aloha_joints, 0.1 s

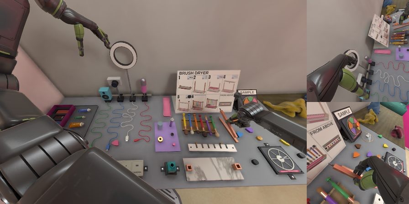R joints 80 30 -100 70 -121 64 -69, 637 -202 84, 8 33 -94, 59 -77 -22, 9, tips 14 35 123, 24 58 125, 6 60 125, -10 40 63, -21 37 55. L joints -18 96 61 90 104 -96 -8, 378 486 474, 0 0 -100, -96 29 -1, 96, tips 15 12 123, 21 -106 124, 4 -106 125, -13 -107 122, -28 -104 102. Torso joints 448. Base. Head 29 46. Camera 93 41 638, 60 34 -73, 49 -87 0
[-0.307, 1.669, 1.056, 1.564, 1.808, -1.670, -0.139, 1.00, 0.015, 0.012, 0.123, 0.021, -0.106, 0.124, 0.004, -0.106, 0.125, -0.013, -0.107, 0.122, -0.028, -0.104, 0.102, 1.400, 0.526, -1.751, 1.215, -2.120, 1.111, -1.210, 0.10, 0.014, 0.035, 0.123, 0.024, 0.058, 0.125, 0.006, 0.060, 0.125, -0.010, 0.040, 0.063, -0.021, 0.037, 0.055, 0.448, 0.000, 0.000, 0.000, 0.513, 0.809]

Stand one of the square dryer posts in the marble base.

[-0.307, 1.669, 1.056, 1.562, 1.807, -1.671, -0.141, 1.00, 0.015, 0.012, 0.123, 0.021, -0.106, 0.124, 0.004, -0.106, 0.125, -0.013, -0.107, 0.122, -0.028, -0.104, 0.102, 1.370, 0.647, -1.685, 1.257, -2.005, 0.971, -1.342, 0.00, 0.017, 0.049, 0.119, 0.023, 0.051, 0.122, 0.005, 0.055, 0.123, -0.010, 0.040, 0.063, -0.020, 0.037, 0.055, 0.449, 0.000, 0.000, 0.000, 0.513, 0.809]
